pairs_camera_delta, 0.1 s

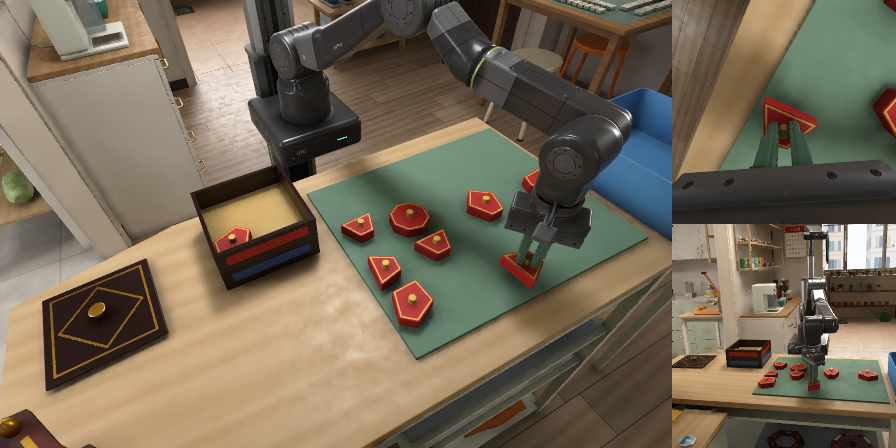R 337 59 679, 6 69 72, -89 -29 36, 12. Base. Camera 616, -6 -69 -72

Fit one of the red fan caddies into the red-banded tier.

position x=-7 y=-27 z=-27 rotation rx=+0.0 ry=-0.7 rz=-0.7 grip=-12 | base forward=+0 left=+0 turn_left=+0.0
